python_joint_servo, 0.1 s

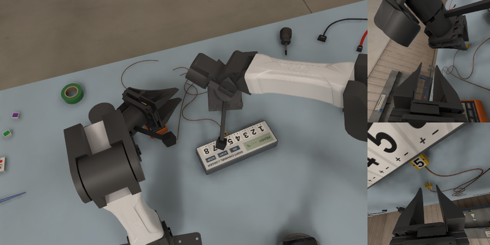R joints 53 47 63 53 117 56, 404 82 871, 52 -6 -85, 12 99 0, 34. L joints -14 9 157 -69 30 96, 391 206 982, 68 -73 -6, -19 -10 -98, 32. Camera -81 196 1670, 50 0 -87, -14 -99 -8
right.servo_j([0.926, 0.821, 1.092, 0.927, 2.044, 0.975])
right.gripper.move(0.034)
left.servo_j([-0.238, 0.163, 2.738, -1.209, 0.517, 1.674])
left.gripper.move(0.032)

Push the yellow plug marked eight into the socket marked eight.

right.servo_j([0.926, 0.821, 1.103, 0.912, 2.044, 0.977])
